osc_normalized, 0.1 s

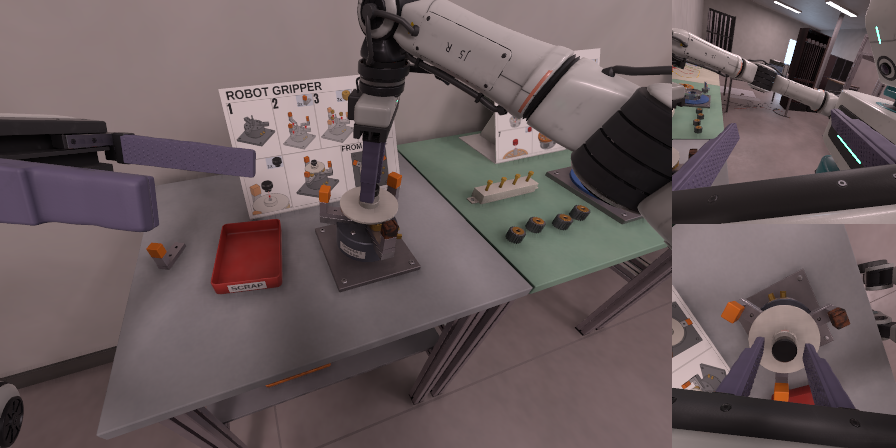R 578 -74 174, 0 0 -100, -95 31 0, 54. L 318 85 369, -12 -99 -7, -91 8 40, 128. Head -1 43. Camera 153 -2 476, 73 -1 -68, -2 -100 0

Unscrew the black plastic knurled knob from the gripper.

[0.000, -0.001, -0.020, 0.000, 0.000, 0.000, 0.16, 0.000, 0.000, 0.000, 0.000, 0.000, 0.000, -1.00, 0.000, 0.000]
